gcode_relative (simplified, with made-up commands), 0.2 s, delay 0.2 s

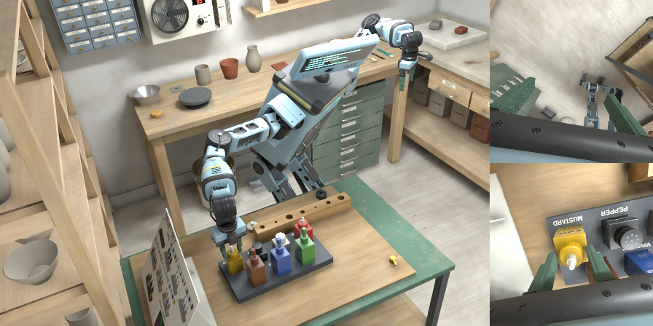R 209 -797 121, -1 1 -100, 46 89 0, 46. L 368 364 278, 0 0 -100, 0 -100 0, 110. Base. Camera 966 -1540 1238, -54 62 -58, 80 60 -10

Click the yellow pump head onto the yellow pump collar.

T1 G91 G1 X21.9 Y16.9 Z30.8 A0.4 B0.5 C7.7 S33.7
